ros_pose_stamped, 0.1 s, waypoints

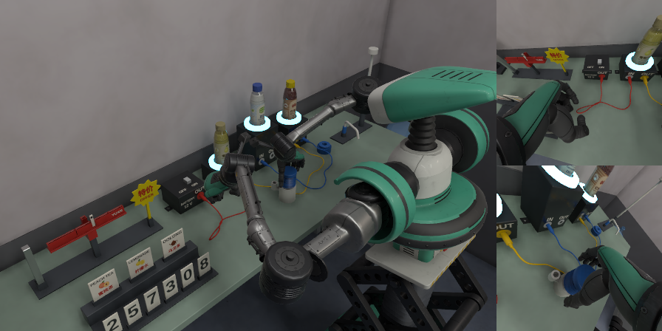R 468 38 98, 1 0 -100, 42 -91 0, 84, tips 15 -3 125, 21 96 125, 4 96 125, -13 97 122, -28 100 104. L 443 328 193, 6 -41 -91, -87 -47 16, 14, tips 17 -26 106, 17 -68 108, 7 -44 74, -10 -40 66, -22 -40 59. Base. Camera -330 953 1012, 60 -55 -58, -68 -73 -1
right_pose: {position: {x: 0.4682, y: 0.0382, z: 0.0981}, orientation: {x: 0.976, y: 0.216, z: 0.005, w: 0.000}}
right_gripper: {position: 0.0840}
right_thumb: {thumb_x: 0.0153, thumb_y: -0.0028, thumb_z: 0.1246}
right_index: {index_x: 0.0212, index_y: 0.0964, index_z: 0.1255}
right_middle: {middle_x: 0.0043, middle_y: 0.0961, middle_z: 0.1254}
right_ring: {ring_x: -0.0129, ring_y: 0.0968, ring_z: 0.1219}
right_little: {little_x: -0.0281, little_y: 0.1001, little_z: 0.1044}
left_pose: {position: {x: 0.4432, y: 0.3281, z: 0.1927}, orientation: {x: 0.849, y: -0.486, z: 0.128, w: 0.165}}
left_gripper: {position: 0.0143}
left_thumb: {thumb_x: 0.0171, thumb_y: -0.0263, thumb_z: 0.1063}
left_index: {index_x: 0.0171, index_y: -0.0676, index_z: 0.1078}
left_middle: {middle_x: 0.0066, middle_y: -0.0436, middle_z: 0.0738}
left_ring: {ring_x: -0.0096, ring_y: -0.0404, ring_z: 0.0661}
left_little: {little_x: -0.0217, little_y: -0.0395, little_z: 0.0590}
base: {forward: 0.0000, left: 0.0000, turn_left: 0.000}

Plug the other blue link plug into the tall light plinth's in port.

right_pose: {position: {x: 0.4688, y: 0.0384, z: 0.1411}, orientation: {x: 0.976, y: 0.216, z: 0.005, w: 0.000}}
right_gripper: {position: 0.0846}
right_thumb: {thumb_x: 0.0154, thumb_y: -0.0026, thumb_z: 0.1246}
right_index: {index_x: 0.0211, index_y: 0.0966, index_z: 0.1255}
right_middle: {middle_x: 0.0034, middle_y: 0.0963, middle_z: 0.1252}
right_ring: {ring_x: -0.0128, ring_y: 0.0971, ring_z: 0.1219}
right_little: {little_x: -0.0272, little_y: 0.0976, little_z: 0.1055}
left_pose: {position: {x: 0.4433, y: 0.3277, z: 0.1928}, orientation: {x: 0.849, y: -0.485, z: 0.128, w: 0.168}}
left_gripper: {position: 0.0148}
left_thumb: {thumb_x: 0.0169, thumb_y: -0.0260, thumb_z: 0.1061}
left_index: {index_x: 0.0170, index_y: -0.0683, index_z: 0.1075}
left_middle: {middle_x: 0.0066, middle_y: -0.0436, middle_z: 0.0739}
left_ring: {ring_x: -0.0096, ring_y: -0.0405, ring_z: 0.0657}
left_little: {little_x: -0.0213, little_y: -0.0395, little_z: 0.0583}
base: {forward: 0.0000, left: -0.0004, turn_left: 0.000}
